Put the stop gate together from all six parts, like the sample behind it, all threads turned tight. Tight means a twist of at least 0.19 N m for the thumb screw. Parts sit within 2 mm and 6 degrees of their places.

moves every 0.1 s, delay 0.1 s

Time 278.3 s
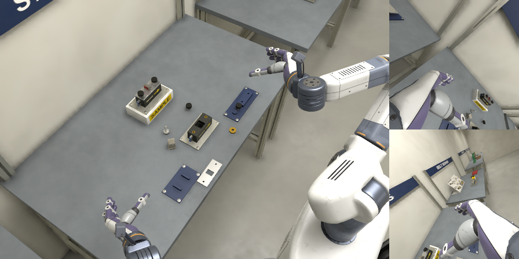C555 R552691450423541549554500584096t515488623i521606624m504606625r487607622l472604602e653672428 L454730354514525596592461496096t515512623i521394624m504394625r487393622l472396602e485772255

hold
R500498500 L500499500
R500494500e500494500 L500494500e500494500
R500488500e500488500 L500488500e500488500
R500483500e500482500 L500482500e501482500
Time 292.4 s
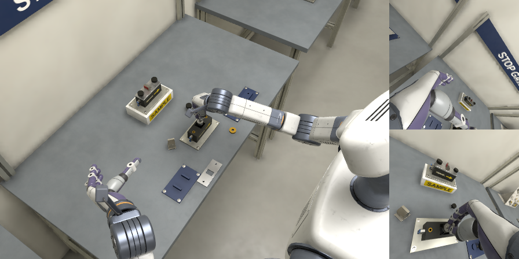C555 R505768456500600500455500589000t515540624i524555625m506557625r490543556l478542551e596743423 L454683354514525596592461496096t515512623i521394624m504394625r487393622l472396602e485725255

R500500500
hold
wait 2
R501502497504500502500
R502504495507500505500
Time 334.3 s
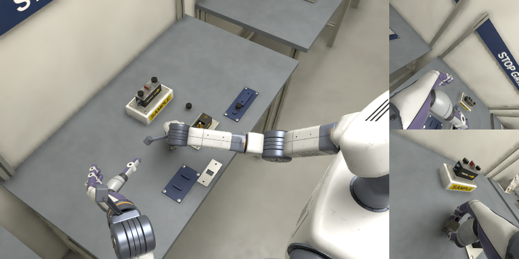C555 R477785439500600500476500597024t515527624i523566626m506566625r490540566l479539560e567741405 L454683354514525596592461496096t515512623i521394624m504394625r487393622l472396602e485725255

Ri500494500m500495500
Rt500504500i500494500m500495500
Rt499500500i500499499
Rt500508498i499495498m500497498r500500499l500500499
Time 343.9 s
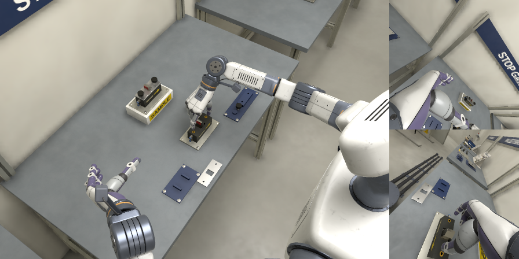C555 R506768451500600498431499428050t515502624i515589625m506543575r490540566l479540559e593724441 L454683354514525596592461496096t515512623i521394624m504394625r487393622l472396602e485725255

R508512463500532500500t501512484i501491485
R508512463500533500500t500505491
R507512462500533500500t500504493
R507512462500533500500t499503498i500497499m500500499
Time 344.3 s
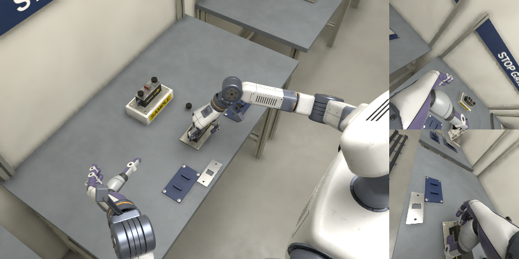C555 R509773436500600499406500467031t516514610i516578608m506543575r490540566l479540559e610732437 L454683354514525596592461496096t515512623i521394624m504394625r487393622l472396602e485725255

R507511463500532500500t500502497i500501500
R507511465500533500500i500501500
R506511468501533499500
R506513470501532499500m500500501
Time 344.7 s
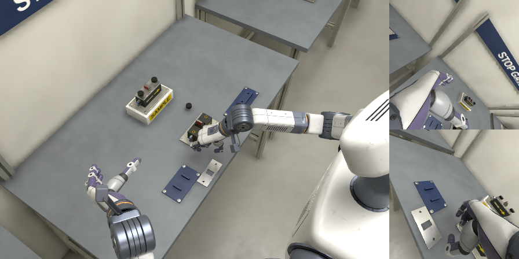C555 R512778421499600499401500513029t516516607i516578608m506543574r490540566l479540559e618741426 L454683354514525596592461496096t515512623i521394624m504394625r487393622l472396602e485725255

R505515474501530499500
R504517479500525499500
R503516486500516499500
R502512493500509499500
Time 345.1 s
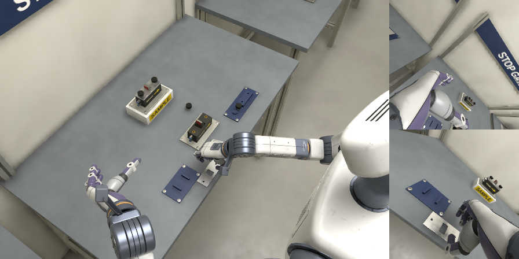C555 R514784411500600500413500550029t516516607i516578608m506543575r490540566l479540559e617752409 L454683354514525596592461496096t515512623i521394624m504394625r487393622l472396602e485725255

R501506498
hold
R500501500
hold
hold
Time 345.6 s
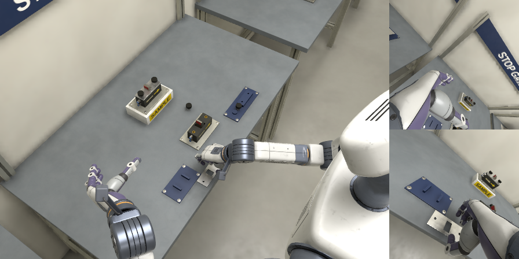C555 R515786410500600500416501554029t516516607i516578608m506543575r490540566l479540559e617754404 L454683354514525596592461496096t515512623i521394624m504394625r487393622l472396602e485725255

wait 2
R500504500
R500509500
R500513500
R500515500
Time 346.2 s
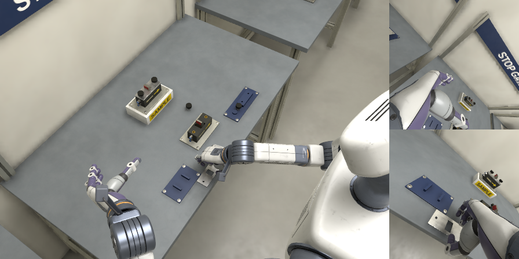C555 R515789410501600500416501554029t516516607i516578608m506543575r490540566l479540559e617754404 L454683354514525596592461496096t515512623i521394624m504394625r487393622l472396602e485725255

R500514500501500501500
R500511500
R500508499
R500505499
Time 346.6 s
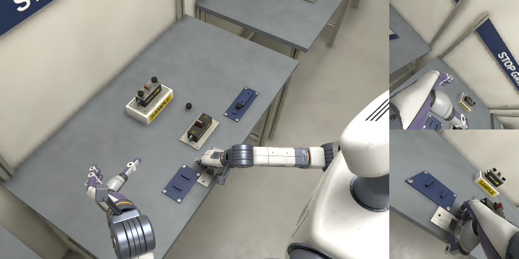C555 R514794410500600500416500554029t516516607i516578608m506543575r490540566l479540559e618754403 L454683354514525596592461496096t515512623i521394624m504394625r487393622l472396602e485725255

R500503500
hold
hold
Rt501505500i500495500
hold
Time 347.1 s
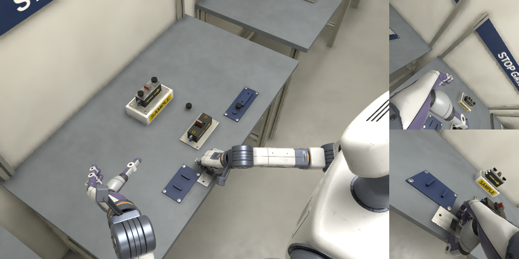C555 R514794410500600500416499554029t515517607i516578607m506543575r490540566l479540559e618755403 L454683354514525596592461496096t515512623i521394624m504394625r487393622l472396602e485725255

Ri501495500
Rt500501500i500498500
Rt501506498i501493498m500500497r500501498l500500498
Rt501512497i502488496r500500497
Rt501514497i502487496m500500497r500500497l501500497
R501500500i502486496m500500497r500500497
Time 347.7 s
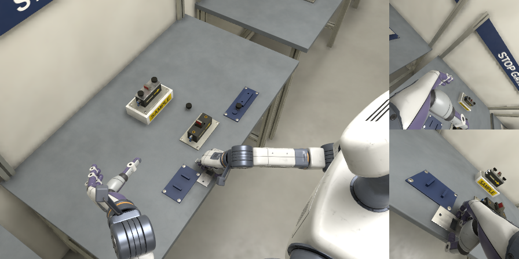C555 R514794410499600501416499554024t516520606i517574607m506543572r490540564l479540558e618755402 L454683354514525596592461496096t515512623i521394624m504394625r487393622l472396602e485725255

R500497500t501514496m500500497r500500497l501501498
R500490500i502486495m500500497r500500497l500500498
R500481500m500500497r500500497l500500498
R500469501
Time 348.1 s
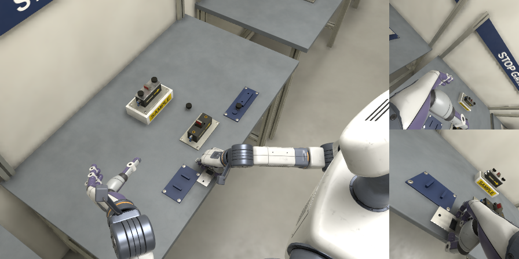C555 R514792410500600500416500554023t516520607i516574608m506543568r490540560l479540555e618755403 L454683354514525596592461496096t515512623i521394624m504394625r487393622l472396602e485725255

R499459503m501500497r500501497l500501498
R497456510
R496459519m500500497l500501498e485492520
R494468532e486489525
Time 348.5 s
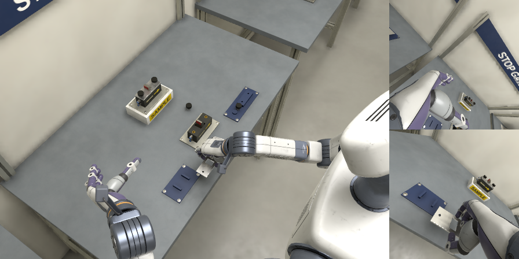C555 R514775412499600501416499554023t516520607i516574608m507544565r490541557l479541552e615753406 L454683354514525596592461496096t515512623i521394624m504394625r487393622l472396602e485725255

R492479543m500501498r499501499l500501499
R491490549
R490495551
R490498551m500501500r500502499
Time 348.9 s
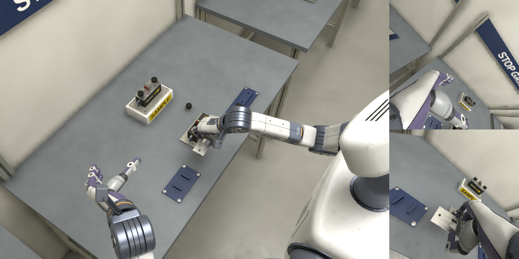C555 R510768430500600500416500554024t517520607i516574608m507544563r490542556l478542551e610749416 L454683354514525596592461496096t515512623i521394624m504394625r487393622l472396602e485725255

R490499551500501500500
R491502548
R492506543
R495509528
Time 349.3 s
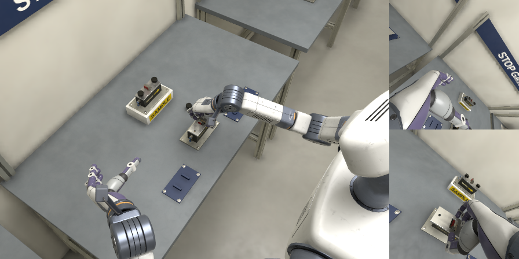C555 R506768451501600500416501555024t517520607i516574608m507545563r490543556l478542551e606744424 L454683354514525596592461496096t515512623i521394624m504394625r487393622l472396602e485725255

R498510515
R499506505
hold
hold
